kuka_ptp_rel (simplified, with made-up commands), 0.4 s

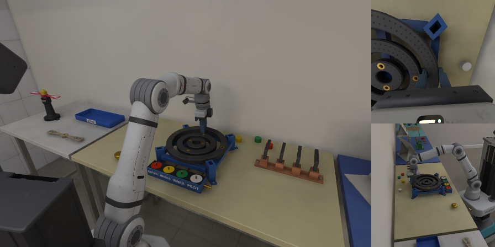R joints 19 26 81 -1 70 82, 614 -191 78, 5 -3 -100, 98 -18 6, 26. Torso joints 234. Base. Camera -313 -282 560, 88 17 -43, 17 -98 -4

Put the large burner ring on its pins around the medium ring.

PTP_REL {A1 -0.11, A2 1.63, A3 -1.12, A4 -0.27, A5 1.63, A6 0.15}
GRIP(13.4)
